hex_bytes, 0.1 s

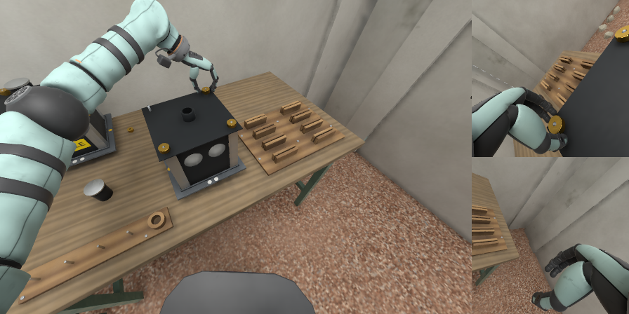R 428 179 253, 0 100 0, 60 0 80, 36, tips 12 15 104, 17 64 105, 4 64 105. L -100 302 502, -1 100 0, -94 -1 -35, 30, tips 12 -17 104, 18 -61 106, 3 -59 106. Base. Head 2 42. Camera 1300, -1 80 60, 100 1 0

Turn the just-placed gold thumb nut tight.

8047FB7FC8008008008EA8008008008008008008008008008008088077FC8055779B080080080080080E7F6800800800800800800800800
